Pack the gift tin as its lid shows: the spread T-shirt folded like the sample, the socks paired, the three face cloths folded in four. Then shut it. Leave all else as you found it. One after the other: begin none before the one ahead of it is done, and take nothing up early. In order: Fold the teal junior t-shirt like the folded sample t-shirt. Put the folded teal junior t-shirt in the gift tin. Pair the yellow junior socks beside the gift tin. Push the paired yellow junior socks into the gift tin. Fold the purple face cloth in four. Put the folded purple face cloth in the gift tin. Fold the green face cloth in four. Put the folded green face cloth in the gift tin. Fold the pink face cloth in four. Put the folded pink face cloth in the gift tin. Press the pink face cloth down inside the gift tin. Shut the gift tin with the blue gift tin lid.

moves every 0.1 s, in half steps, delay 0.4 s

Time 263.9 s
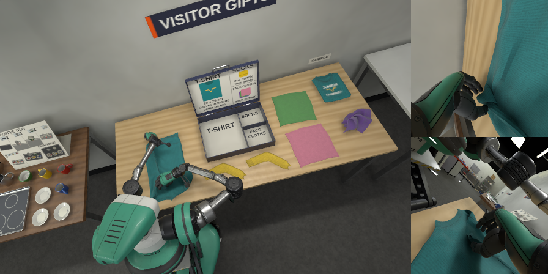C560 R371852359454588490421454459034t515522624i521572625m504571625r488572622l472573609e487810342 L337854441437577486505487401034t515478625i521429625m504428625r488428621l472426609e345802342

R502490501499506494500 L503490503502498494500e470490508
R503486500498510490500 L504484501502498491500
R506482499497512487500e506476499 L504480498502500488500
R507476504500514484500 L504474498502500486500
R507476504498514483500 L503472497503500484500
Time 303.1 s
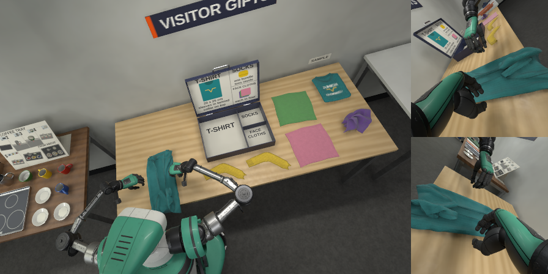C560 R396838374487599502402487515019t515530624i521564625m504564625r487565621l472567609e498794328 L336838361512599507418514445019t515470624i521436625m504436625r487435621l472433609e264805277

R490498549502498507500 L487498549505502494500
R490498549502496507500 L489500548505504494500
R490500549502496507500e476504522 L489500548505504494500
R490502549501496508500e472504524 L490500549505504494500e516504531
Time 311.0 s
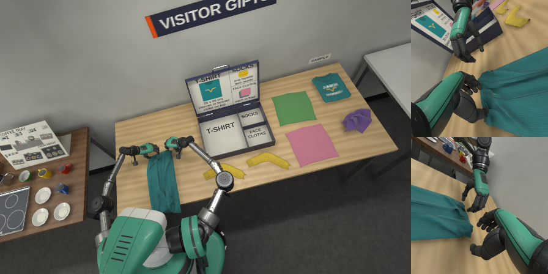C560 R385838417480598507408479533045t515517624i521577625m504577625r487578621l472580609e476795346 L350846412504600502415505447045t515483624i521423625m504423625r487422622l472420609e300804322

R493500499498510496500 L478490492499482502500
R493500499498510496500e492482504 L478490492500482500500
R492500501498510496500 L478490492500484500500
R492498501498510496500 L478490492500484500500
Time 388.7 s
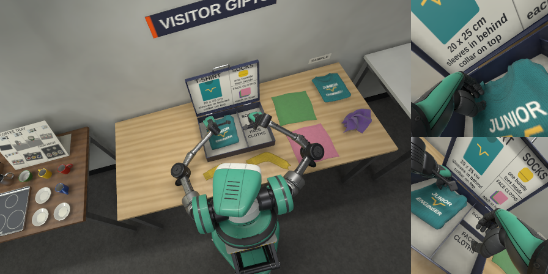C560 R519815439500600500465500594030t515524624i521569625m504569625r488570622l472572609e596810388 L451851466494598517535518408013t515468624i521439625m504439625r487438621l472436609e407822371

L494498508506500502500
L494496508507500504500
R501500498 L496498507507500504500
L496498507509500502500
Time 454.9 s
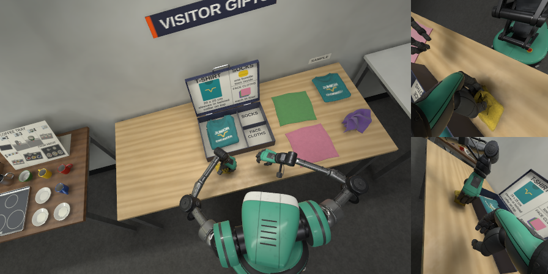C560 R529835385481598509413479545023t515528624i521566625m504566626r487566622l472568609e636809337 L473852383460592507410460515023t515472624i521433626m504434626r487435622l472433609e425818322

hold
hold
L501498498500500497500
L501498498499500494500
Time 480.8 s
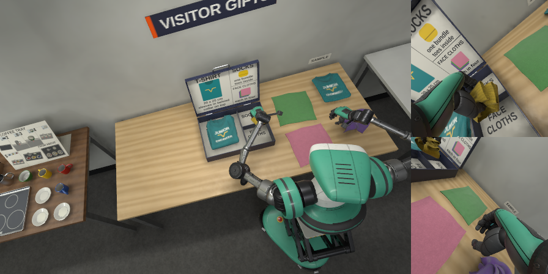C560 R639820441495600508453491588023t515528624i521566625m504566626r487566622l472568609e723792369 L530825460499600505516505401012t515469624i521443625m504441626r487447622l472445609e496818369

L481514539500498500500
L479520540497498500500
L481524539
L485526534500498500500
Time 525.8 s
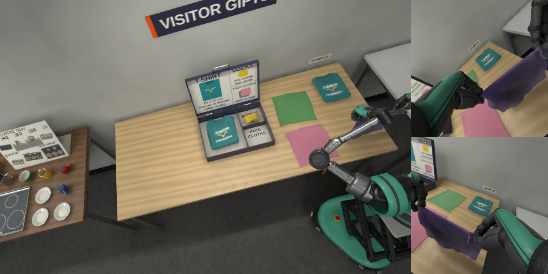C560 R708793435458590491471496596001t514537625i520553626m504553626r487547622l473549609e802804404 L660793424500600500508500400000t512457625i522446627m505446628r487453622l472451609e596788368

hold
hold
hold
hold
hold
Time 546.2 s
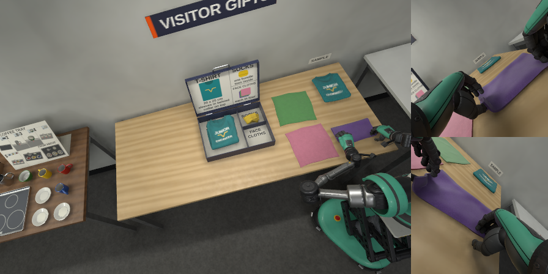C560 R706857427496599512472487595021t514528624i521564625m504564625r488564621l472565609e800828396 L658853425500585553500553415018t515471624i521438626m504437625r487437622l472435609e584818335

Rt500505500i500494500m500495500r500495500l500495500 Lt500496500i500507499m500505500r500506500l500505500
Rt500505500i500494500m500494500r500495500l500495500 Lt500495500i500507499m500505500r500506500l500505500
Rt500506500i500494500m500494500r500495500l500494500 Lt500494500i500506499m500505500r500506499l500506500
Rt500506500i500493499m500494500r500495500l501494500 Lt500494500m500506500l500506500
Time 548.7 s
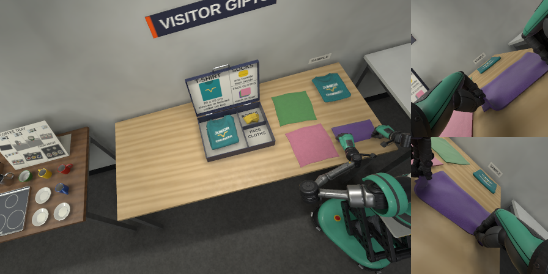C560 R705857427496599514472486595000t513546623i520550626m503546624r487547622l473549609e800828396 L658852425500585553500553415000t514459624i521451625m504455623r487453622l473451609e584818335

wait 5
L500502503
hold
hold
hold
R500502503 L499498502
R501500506 L499496504497500500500
R499494507500498500500 L498494506
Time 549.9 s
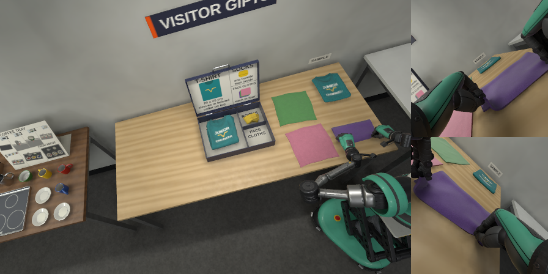C560 R705857428496599514472486595000t513546623i520550626m503546624r487547622l473549609e800828396 L658853425500585553500553415000t514459624i521451625m504455623r487453622l473451609e584819335

R499488507502498501500 L498492509e499490507
R499484507503498503500 L495490509497500500500
R499482507504498501500t506527486 L498488509
R501486506503496500500 L496492507497500500500
R501488506 L496494507
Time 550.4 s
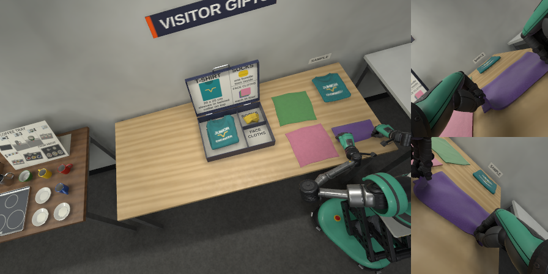C560 R705856429496599514471486595000t513546623i520550626m503546625r487547622l473549609e800827397 L658852426500585552500552415000t514459624i521451625m504455623r487453622l473451609e584817336

R499490504 L498494506
R499492504502500501500 L499494504
hold
hold
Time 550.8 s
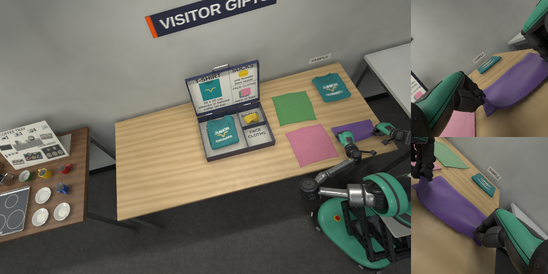C560 R705853430495599516469484594000t512546623i520550626m503546625r487547622l473549609e800826397 L657850428500586550500550414000t514459624i521451625m504455623r487453622l473451609e584816337

hold
Rt502496501i501500500m501505501r500504500l500504500
Ri502501500
Rt501496500
Rt500500499i501498499
Rt501503499i500497500m500499500
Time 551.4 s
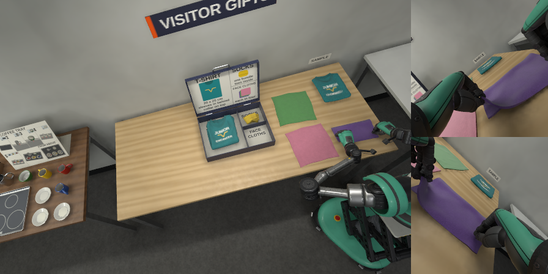C560 R705852431495598516469483593000t513546623i520551626m503546625r487547622l473549609e800825397 L657849428500586551500551414000t514459624i521451625m504455623r487453622l473451609e584816337

R500498497
R498498493498500499500
R493500489496500499500m500499499
R492500485494500498500
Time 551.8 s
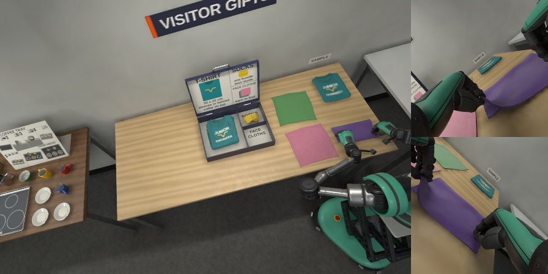C560 R705852431495599516469483594000t514543623i522552626m503551626r487551622l473553609e800825397 L657849428500586551500551414000t514459624i521451625m504455623r487453622l473451609e584816337

R490500481491500498500
R490500478490500497500
R487502478490500497500
R487504478493500496500
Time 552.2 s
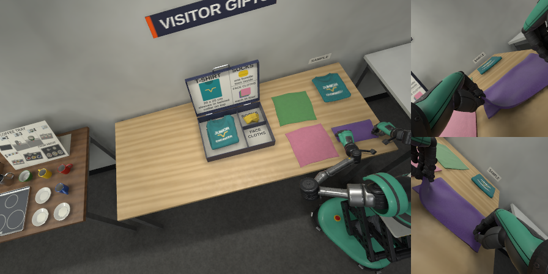C560 R704852429495599514469485594000t514543624i522552626m503550626r487551622l473553609e799826398 L657849428500586551500551414000t514459624i521451625m504455623r487453622l473451609e584816337

R488508477493500496500e482502509
R490512478493500496500e486502507
R492514485e490506502
R496518492497500500500e497510497 L500500500497500500500
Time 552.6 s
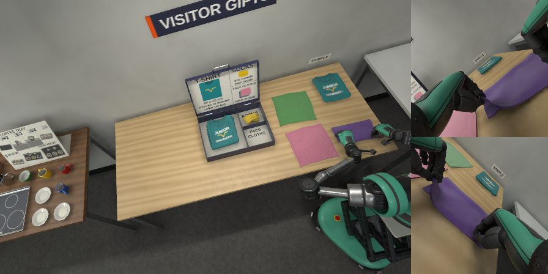C560 R702853425498600508469492595000t514543624i522552626m503550625r487551622l473553609e794828400 L657849428500586551500551414000t514459624i521451625m504455623r487453622l473451609e584816337

R498516499 L500500500
R500514500
R500508500
hold
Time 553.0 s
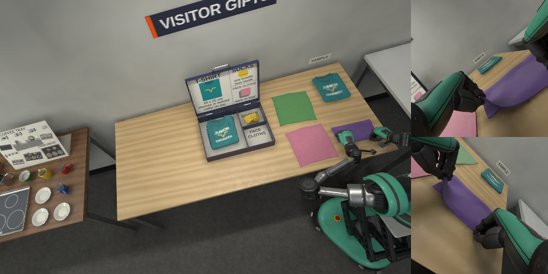C560 R700855421500600504469496595000t514543624i522552626m503550625r487551622l473553609e792829400 L657849428500586550500550414000t514459624i521451625m504455623r487453622l473451609e584816337

Rt502511496i499492497m501493498r500496500l500496500
Rt503522490i498485494m501490497
Rt504529485i497482492m502488495
Rm502490495
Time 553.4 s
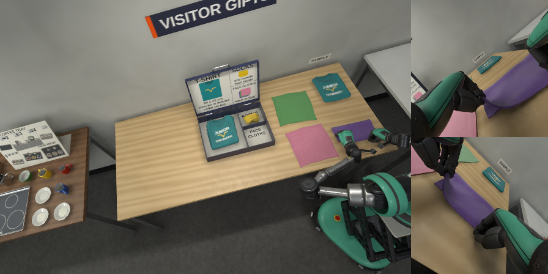C560 R700858421499600504469496595000t514543624i522551626m503550625r487551622l473553609e792830400 L657849428500587550500550413000t514458624i521451625m504455623r487453622l473451609e584816338

R500502500t504521489m502493496 L499498502
R499502504t503500501i499498499m502502499r500504500l500504500 L498498506
R498502512t503498502i500498499m502503500 L497498510
R498500514t503496502i500499499l500503500 L498498512
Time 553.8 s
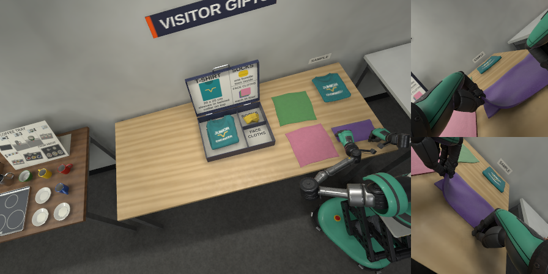C560 R700858421499600504469496595000t514553620i523546624m503545625r487547622l473549609e792830400 L657849428500587550500550413000t514458624i521451625m504455623r487453622l473451609e584816338

R498500514t505518489i497483492m501490496r500497500l500497500 L498496512
R497500513 L497496513497500500500
R498500512t505518490i497484493 L497498513
R498500512 L498498512
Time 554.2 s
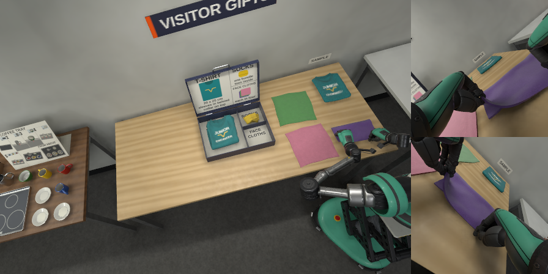C560 R700858422499600503468496595000t514554620i522549625m504548625r487550622l473553609e792829400 L656849430500587550500550413000t514458624i521451625m504455623r487453622l473451609e584816338

R497500513 L498496512
R497500513 L497496513
R498500512 L497498513498500499500
R498500512 L498498512
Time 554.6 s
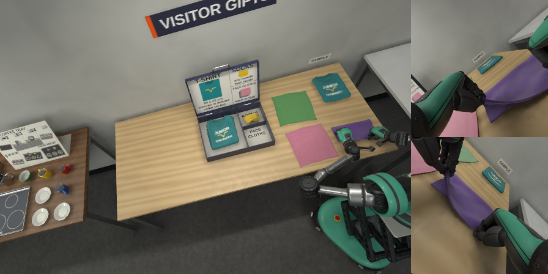C560 R699858424499600503468497595000t513554620i522548625m503545624r487547622l473549609e792829401 L656849432499588548500548412000t514458624i521451625m504455623r487453622l473451609e585816340

R498500512 L497496510497500500500
R498500512 L495496512
R498500509 L497498510
hold
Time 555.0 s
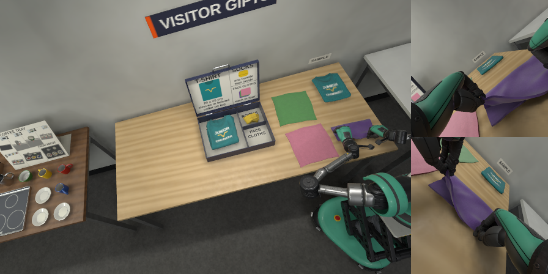C560 R699858427499600503469497595000t513555620i522548625m503545625r487547622l473549609e791829401 L655848435500588548500548412000t514458624i521451625m504455623r487453622l473451609e585816341

hold
R500500500
hold
L499496504497498500500
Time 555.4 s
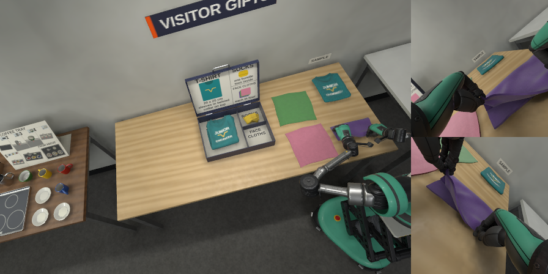C560 R698858429499600503469496595000t513555620i522548625m503545625r487547622l473549609e791829401 L655848437500588547500547412000t514458624i521451625m504455623r487453622l473451609e585816342

R499500504 L498486514494500501500
R499500507 L498478522492500501500
R499500507 L496476523490500499500
R499500504 L496478523490500499500
R499500504 L495480525490500499500
R499500504 L497484526489500501500
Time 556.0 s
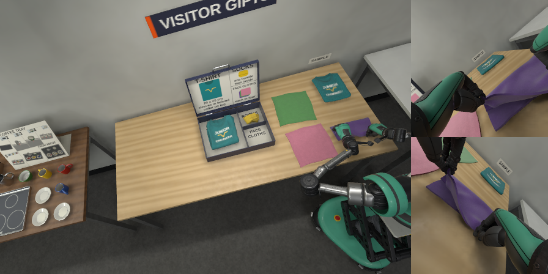C560 R698858430499600504469496595000t513555620i522548625m503545625r487547622l473549609e791829401 L654846439499590545500545410000t514458624i521451625m504455623r487453622l473451609e586815345

R501500506 L497486526489500501500e508484528
R499500507 L497488526490500499500
R499500507 L495488525490500499500
R499500504 L495492525489500501500
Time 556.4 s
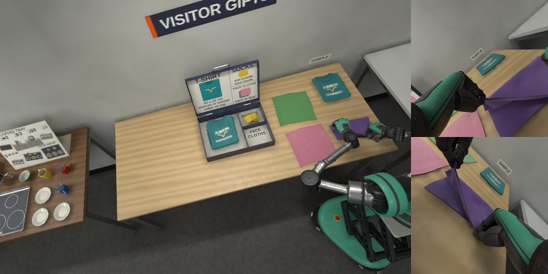C560 R698858431499600504469496595000t513555620i522548625m503545625r487547622l473549609e791829402 L654842444500593538501538407000t514458624i521451625m504455623r487453622l473451609e587813350

R499500504 L497492526489500501500
R498500506 L497492526490500499500
R498500506 L497494526490500499500
R499500504 L496496520490500499500
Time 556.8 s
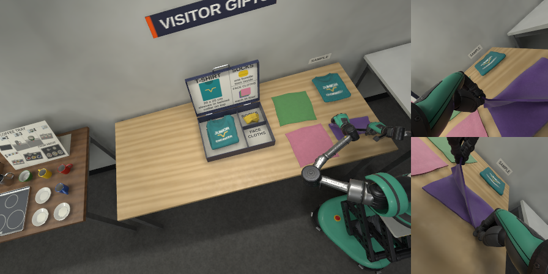C560 R698858432499600503469496595000t513555620i522548625m503545625r487547622l473549609e790828402 L653840449500595530500530405000t514458624i521451625m504455623r487453622l473451609e589810355

L497498510
hold
hold
hold
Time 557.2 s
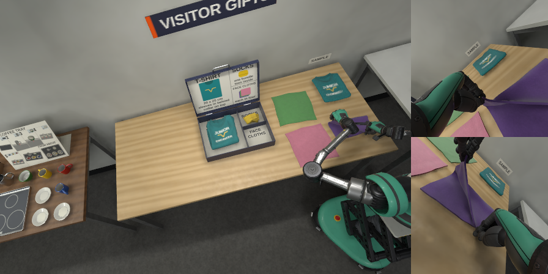C560 R697858433499600503469496595000t513555620i522548625m503545625r487547622l473549609e790828402 L652839454500598522500522402000t514458624i521451625m504455623r487453622l473451609e592809360

hold
L501500496502500501500
L502502488504500501500
L501506480507500501500
L502508476508500499500
L502508473508500499500
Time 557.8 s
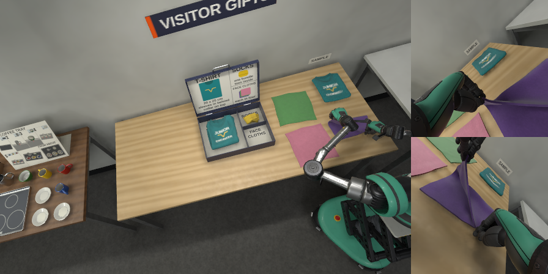C560 R697858433499600504469496595000t513555620i522548625m503545625r487547622l473549609e790828402 L652839455500598521500521402000t514458624i521451625m504455623r487453622l473451609e592809360

L503510471510500501500
L502514470511500499500
L502514470511500499500
L502516473510500501500
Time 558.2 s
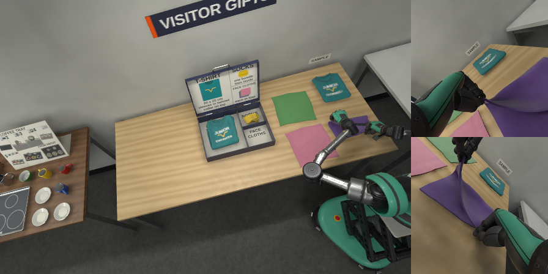C560 R697858433499600504469496595000t513555620i522548625m503545625r487547622l473549609e790828402 L652840451500597526500526403000t514458624i521451625m504455623r487453622l473451609e590811356

L503518474510500501500
L502520476511500499500
L501520477511500499500e491504474
L501522477510500501500e492504478
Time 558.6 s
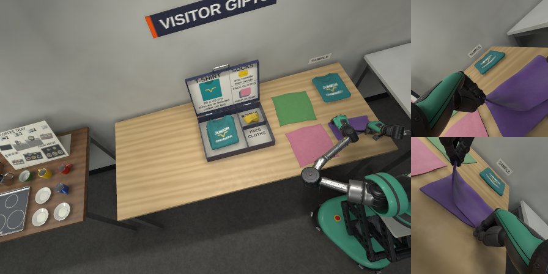C560 R697858433499600504469496595000t513555620i522548625m503545625r487547622l473549609e790828402 L652842445500594534500534406000t514458624i521451625m504455623r487453622l473451609e587813349

L501524477510500501500e495506478
L503522481508500499500
L502518486506500499500
L502512488504500501500
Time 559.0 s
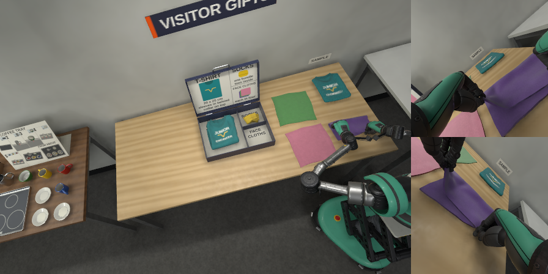C560 R697858433499600504469496595000t513555620i522548625m503545625r487547622l473549609e790829402 L653847440500591541500541409000t514458624i521451625m504455623r487453622l473451609e585814344

L501508493
L501504496
L500502497
hold
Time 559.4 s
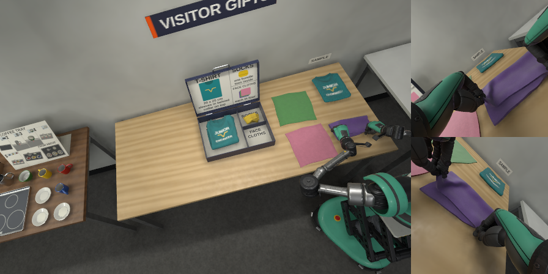C560 R697858433499600504469496595000t513555620i522548625m503545625r487547622l473549609e790829402 L653851436500589546500546411000t514458624i521451625m504455623r487453622l473451609e585815340

L500500500
hold
hold
hold
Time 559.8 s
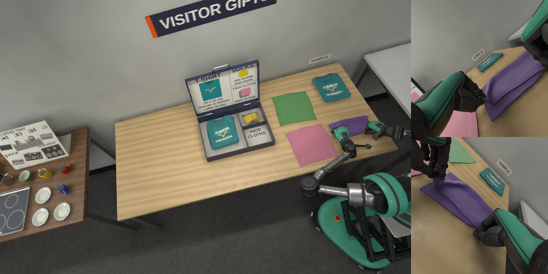C560 R697858433499600504469496595000t513555620i522548625m503545625r487547622l473549609e790829402 L653852436499589547500547411000t514458624i521451625m504455623r487453622l473451609e585816340

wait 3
L499500494
L500500487498500499500
L500500484497500500500
L502500486497500500500
L502500486497500500500
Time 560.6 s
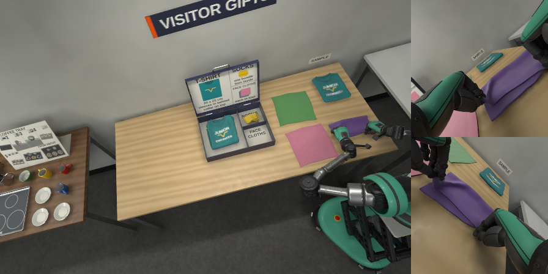C560 R697858433499600504469496595000t513555620i522548625m503545625r487547622l473549609e790829402 L653852436499589547500547411000t514458624i521451625m504455623r487453622l473451609e585816340

L502500486497500500500
L501498490497500500500
L500500497
hold
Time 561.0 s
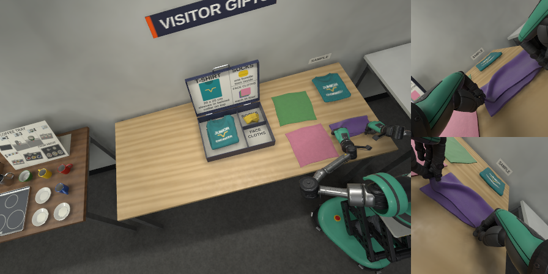C560 R697858433499600504469496595000t513555620i522548625m503545625r487547622l473549609e790829402 L653852432500589545500545411000t514458624i521451625m504455623r487453622l473451609e584815338

hold
hold
L500490500
L500482500498500499500
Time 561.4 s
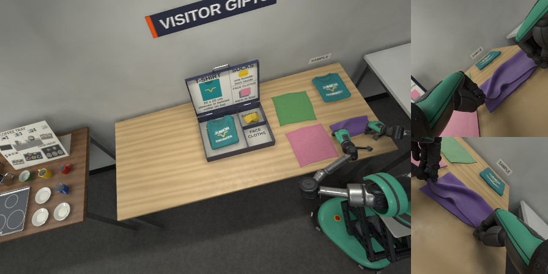C560 R697858433499600504469496595000t513555620i522548625m503545625r487547622l473549609e790829402 L653852431499590544500544410000t514458624i521451625m504455623r487453622l473451609e584815338

L500476500497500500500
L498472499494500501500
L498472499494500501500
L498478499494500501500
L498486499494500501500
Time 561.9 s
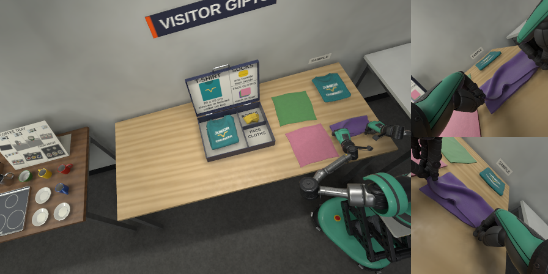C560 R697858433499600504469496595000t513555620i522548625m503545625r487547622l473549609e790829402 L653850431500590543500543410000t514458624i521451625m504455623r487453622l473451609e584814338

L498494499496500499500
L498506493500500500500
L499514489503500500500
L499522489503500500500
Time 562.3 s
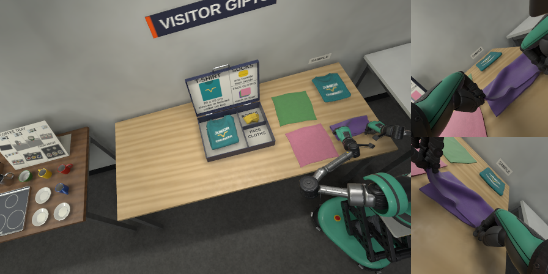C560 R697858433499600504469496595000t513555620i522548625m503545625r487547622l473549609e790829402 L653845431499592539500539408000t514458624i521451625m504455623r487453622l473451609e583811339

L498524493503500500500
L498522496503500500500
L498516499
L499512502
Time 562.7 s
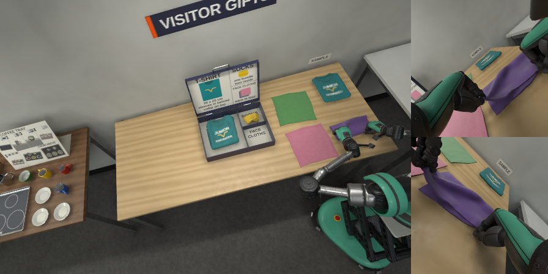C560 R697858433499600504469496595000t513555620i522548625m503545625r487547622l473549609e790829402 L653847429500592539500539408000t514458624i521451625m504455623r487453622l473451609e583812337

L497508503
L499504502
L500502500
hold
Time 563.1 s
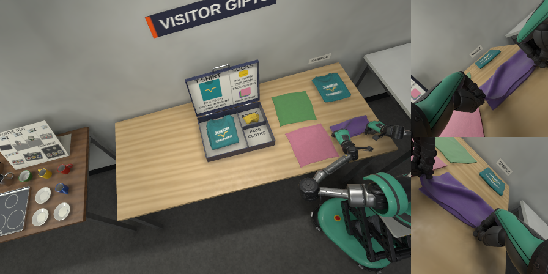C560 R697858433499600504469496595000t513555620i522548625m503545625r487547622l473549609e790829402 L652851428500591540500540409000t514458624i521451625m504455623r487453622l473451609e583813336

hold
R501498498t505517490m502493496r500501500 L500498500t505470485i498519491m501504497r500499500
R501496496500498500500t504506496i499497498m501500498r499507501l498506501 Lt504482492i499509496m500496500r499493501l498494501
R502494494t503484503i500510501m501515501r499515501l498517501 L499498502497500500500t502506499i500489501m499485502r499482501l497481501
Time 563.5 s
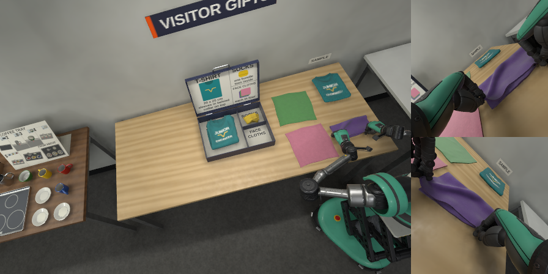C560 R697858433499600504469496595000t513555620i522548625m503545625r487547622l473549609e790829402 L652852429500591540500540409000t514458624i521451625m504455623r487453622l473451609e583813336

R502494494500498500500t502469505i501518501m500520501r499520501l500520500 Lt501520501i500477501m499475503r499475500l500478501
R501494496500498500500t502468506i501522501m501522501r500519499l501515500 Lt502525501i499477499r500481499l500481499
R501494496i500520502r501511499l501507499 L500498500t501521501i499482498m501484500r501490499l502490499
R503494497500498500500t501480503i499514501m501511501r501506499l501506499 L499498502497500500500t500508500i499489497m501488498r501496499l501494499
R504494495t500493500 Lt500501500m501490498r501498500
